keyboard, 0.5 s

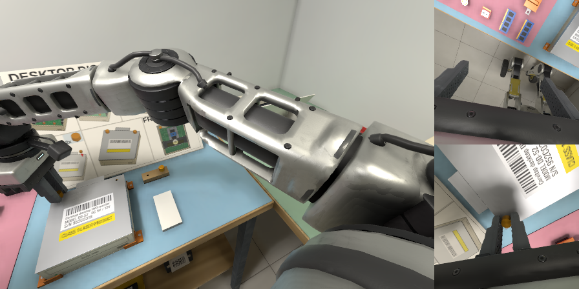R -353 336 255, 0 100 0, 10 0 -99, 14. L -406 136 6, 0 100 0, 77 0 64, 110. Head -40 38. Camera 393, 0 62 79, 100 0 0

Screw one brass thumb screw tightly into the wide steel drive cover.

R> e64 x6
